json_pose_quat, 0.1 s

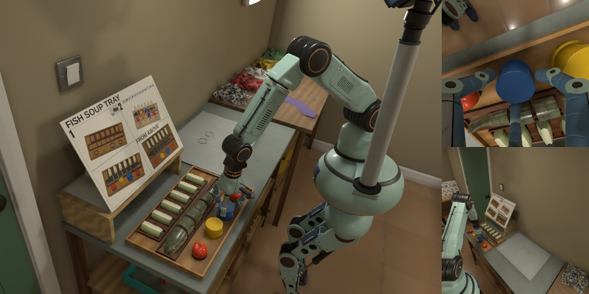R 330 378 55, 1 0 -100, 78 63 0, 64, tips 0 -40 146, 34 20 146, -35 20 146. Base. Camera 93 1206 885, 27 -78 -56, -91 -40 11
{"arm": {"position": [0.330, 0.378, 0.055], "rotation": [0.004, 0.433, 0.902, 0.000], "gripper": 0.064, "thumb": [0.000, -0.040, 0.146], "index": [0.034, 0.020, 0.146], "middle": [-0.035, 0.020, 0.146]}, "base": [0.000, 0.000, 0.000]}

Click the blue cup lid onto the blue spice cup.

{"arm": {"position": [0.330, 0.378, 0.064], "gripper": 0.065, "index": [0.035, 0.020, 0.146]}}
